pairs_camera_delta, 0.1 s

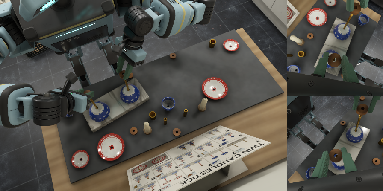R -204 -8 794, 26 -22 94, 95 24 -21, 30. L -76 -84 822, -29 69 66, -67 -64 38, 30. Base. Camera 916, -8 -43 -90

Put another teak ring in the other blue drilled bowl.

R: position x=+1 y=+4 z=+8 rotation rx=+0.1 ry=+0.0 rz=+0.0 grip=-30 | L: position x=+1 y=+4 z=+8 rotation rx=-0.1 ry=-0.1 rz=+0.0 grip=-30 | base forward=+0 left=+0 turn_left=+0.0
